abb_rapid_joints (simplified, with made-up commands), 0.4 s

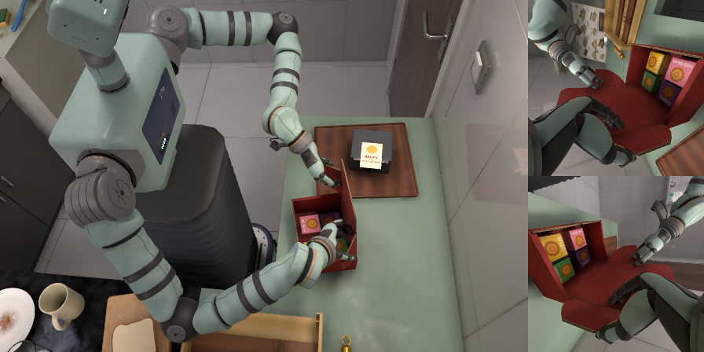R joints 25 36 -13 103 91 -78 -63, 515 -183 985, 66 9 -75, -14 99 0, 39, tips 11 7 104, 17 51 105, 4 65 105. L joints 69 39 -80 115 37 -73 43, 471 6 985, 63 21 -75, -32 95 0, 38, tips 11 -8 104, 18 -51 105, 4 -66 105. Torso joints 327. Base. Camera 472 -558 1873, -17 52 -84, 98 13 -12
T_ROB_R: MoveAbsJ [25.3,36.2,-12.6,103.5,90.9,-77.9,-63.3], v10, fine, tool0;
T_ROB_R: g_MoveTo 38.7;
T_ROB_R: Set_thumb [10.9,6.8,104.4];
T_ROB_R: Set_index [17.3,51.3,105.5];
T_ROB_R: Set_middle [4.0,64.9,105.0];
T_ROB_L: MoveAbsJ [69.0,38.9,-80.5,115.2,37.4,-72.8,42.6], v10, fine, tool0;
T_ROB_L: g_MoveTo 38.2;
T_ROB_L: Set_thumb [11.1,-7.8,104.4];
T_ROB_L: Set_index [17.8,-51.1,105.3];
T_ROB_L: Set_middle [3.5,-66.1,105.1];
Set_torso [327.1];
Set_base [0.0,0.0,0.0];

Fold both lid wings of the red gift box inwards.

T_ROB_R: MoveAbsJ [21.6,32.5,-13.3,111.5,71.8,-75.7,-46.2], v80, fine, tool0;
T_ROB_R: g_MoveTo 33.7;
T_ROB_R: Set_thumb [12.7,8.2,104.6];
T_ROB_R: Set_index [17.3,43.8,105.5];
T_ROB_R: Set_middle [3.2,65.9,105.3];
T_ROB_L: MoveAbsJ [67.5,30.6,-78.3,112.4,42.1,-94.0,57.5], v100, fine, tool0;
T_ROB_L: g_MoveTo 33.8;
T_ROB_L: Set_thumb [12.8,-9.1,104.5];
T_ROB_L: Set_index [17.8,-43.3,105.4];
T_ROB_L: Set_middle [3.6,-67.0,105.4];
Set_base [0.0,0.1,0.0];
